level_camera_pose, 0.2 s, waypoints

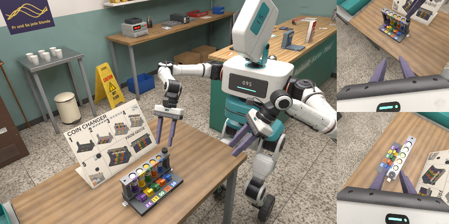R -64 682 835, -21 87 -45, -91 -1 41, 49. L 222 632 713, -58 82 -2, -1 1 100, 45. Base. Camera 878, -3 53 85, 100 6 0
R484670459479587455409499541049 L555658428442582498499501600045 B500500500

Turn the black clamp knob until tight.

R484669459490593465404500527054 L555658428443582498499501600045
